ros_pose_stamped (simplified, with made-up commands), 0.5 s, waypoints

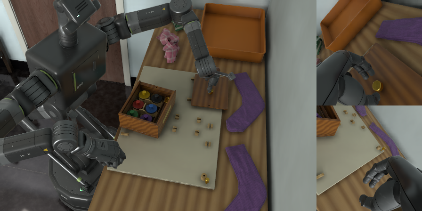R 432 -258 162, 0 0 -100, 70 71 0, 22, tips 15 29 125, 24 65 125, 6 65 125, -10 40 66, -21 39 59. L 535 326 75, 0 0 -100, 13 -99 0, 35, tips 15 -22 125, 24 -71 125, 6 -72 125, -10 -41 66, -21 -39 60. Camera 867 -646 1074, -35 56 -75, 85 53 0
right_pose: {position: {x: 0.4317, y: -0.2580, z: 0.1621}, orientation: {x: 0.381, y: 0.925, z: 0.001, w: 0.002}}
right_gripper: {position: 0.0215}
right_thumb: {thumb_x: 0.0152, thumb_y: 0.0286, thumb_z: 0.1246}
right_index: {index_x: 0.0238, index_y: 0.0652, index_z: 0.1252}
right_middle: {middle_x: 0.0059, middle_y: 0.0651, middle_z: 0.1250}
right_ring: {ring_x: -0.0098, ring_y: 0.0399, ring_z: 0.0659}
right_little: {little_x: -0.0211, little_y: 0.0395, little_z: 0.0595}
left_pose: {position: {x: 0.5353, y: 0.3265, z: 0.0746}, orientation: {x: -0.998, y: -0.064, z: 0.002, w: 0.000}}
left_gripper: {position: 0.0349}
left_thumb: {thumb_x: 0.0147, thumb_y: -0.0217, thumb_z: 0.1245}
left_index: {index_x: 0.0237, index_y: -0.0714, index_z: 0.1251}
left_middle: {middle_x: 0.0061, middle_y: -0.0718, middle_z: 0.1249}
left_ring: {ring_x: -0.0099, ring_y: -0.0406, ring_z: 0.0657}
left_little: {little_x: -0.0213, little_y: -0.0392, little_z: 0.0596}

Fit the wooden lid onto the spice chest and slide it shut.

right_pose: {position: {x: 0.4313, y: -0.2585, z: 0.1616}, orientation: {x: 0.381, y: 0.925, z: 0.002, w: 0.002}}
right_gripper: {position: 0.0217}
right_thumb: {thumb_x: 0.0145, thumb_y: 0.0287, thumb_z: 0.1247}
right_index: {index_x: 0.0238, index_y: 0.0654, index_z: 0.1250}
right_middle: {middle_x: 0.0058, middle_y: 0.0655, middle_z: 0.1250}
right_ring: {ring_x: -0.0099, ring_y: 0.0398, ring_z: 0.0658}
right_little: {little_x: -0.0208, little_y: 0.0395, little_z: 0.0596}
left_pose: {position: {x: 0.5342, y: 0.3282, z: 0.0506}, orientation: {x: -0.998, y: -0.062, z: 0.002, w: 0.000}}
left_gripper: {position: 0.0252}
left_thumb: {thumb_x: 0.0147, thumb_y: -0.0277, thumb_z: 0.1245}
left_index: {index_x: 0.0237, index_y: -0.0674, index_z: 0.1251}
left_middle: {middle_x: 0.0061, middle_y: -0.0678, middle_z: 0.1249}
left_ring: {ring_x: -0.0100, ring_y: -0.0404, ring_z: 0.0650}
left_little: {little_x: -0.0215, little_y: -0.0391, little_z: 0.0595}
